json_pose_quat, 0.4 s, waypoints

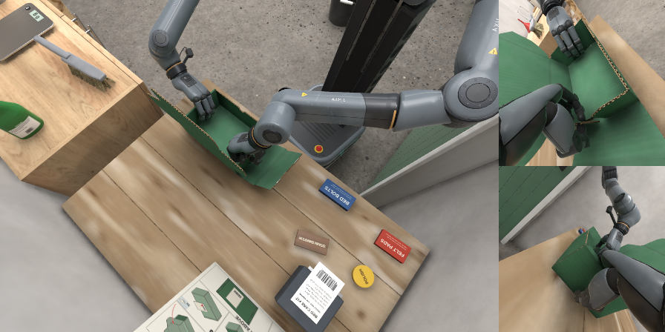R 618 -134 20, 21 36 -91, -21 93 31, 13, tips 15 35 122, 25 65 124, 6 63 124, -14 64 121. L 622 98 45, 13 29 -95, -42 88 21, 0, tips 16 -31 106, 24 -48 105, 6 -44 72, -13 -41 63. Base. Camera 783 318 754, -20 -27 -94, -76 65 -2
{"right": {"position": [0.618, -0.134, 0.020], "rotation": [0.125, -0.085, 0.973, 0.172], "gripper": 0.013, "thumb": [0.015, 0.035, 0.122], "index": [0.025, 0.065, 0.124], "middle": [0.006, 0.063, 0.124], "ring": [-0.014, 0.064, 0.121]}, "left": {"position": [0.622, 0.098, 0.045], "rotation": [0.096, -0.206, 0.965, 0.130], "gripper": 0.000, "thumb": [0.016, -0.031, 0.106], "index": [0.024, -0.048, 0.105], "middle": [0.006, -0.044, 0.072], "ring": [-0.013, -0.041, 0.063]}, "base": [0.000, 0.000, 0.000]}

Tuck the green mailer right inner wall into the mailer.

{"right": {"position": [0.616, -0.136, 0.009], "rotation": [0.123, -0.089, 0.972, 0.180], "gripper": 0.000, "thumb": [0.018, 0.043, 0.120], "index": [0.025, 0.064, 0.124], "middle": [0.006, 0.062, 0.124]}, "left": {"position": [0.619, 0.093, 0.033], "rotation": [0.093, -0.207, 0.965, 0.130], "thumb": [0.020, -0.047, 0.100], "index": [0.023, -0.036, 0.099], "middle": [0.006, -0.045, 0.067], "ring": [-0.013, -0.041, 0.059]}}
